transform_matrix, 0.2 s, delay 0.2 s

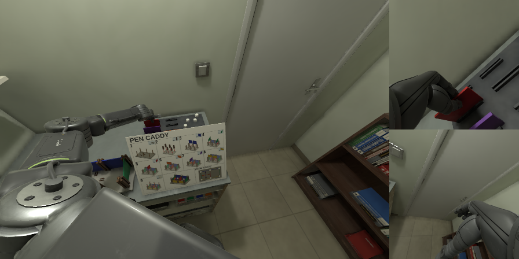R 525 -265 563, 0 0 -100, 100 0 0, 81, tips 13 -10 103, 18 89 104, 3 90 105, -11 90 102, -24 88 86. L 573 515 79, 8 6 -100, -83 -55 -10, 0, tips 13 -30 105, 18 -42 106, 3 -44 105, -11 -42 103, -24 -42 92. Base. Head 23 49. Camera 126 31 676, 61 26 -75, 39 -92 0
right matrix: 0.000 1.000 -0.002 0.525 1.000 0.000 0.000 -0.265 0.000 -0.002 -1.000 0.563; gripper: 0.081; thumb: 0.013 -0.010 0.103; index: 0.018 0.089 0.104; middle: 0.003 0.090 0.105; ring: -0.011 0.090 0.102; little: -0.024 0.088 0.086
left matrix: 0.550 -0.832 0.079 0.573 -0.835 -0.547 0.058 0.515 -0.005 -0.098 -0.995 0.079; gripper: 0.000; thumb: 0.013 -0.030 0.105; index: 0.018 -0.042 0.106; middle: 0.003 -0.044 0.105; ring: -0.011 -0.042 0.103; little: -0.024 -0.042 0.092
base: 0.000 0.000 0.000
head: 0.400 0.850

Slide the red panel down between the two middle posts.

right matrix: 0.000 1.000 -0.002 0.526 1.000 0.000 0.001 -0.264 0.001 -0.002 -1.000 0.563
left matrix: 0.504 -0.859 0.088 0.560 -0.864 -0.501 0.054 0.516 -0.003 -0.103 -0.995 0.139; thumb: 0.017 -0.062 0.087; index: 0.016 -0.025 0.097; middle: 0.004 -0.036 0.101; ring: -0.010 -0.038 0.100; little: -0.023 -0.041 0.092
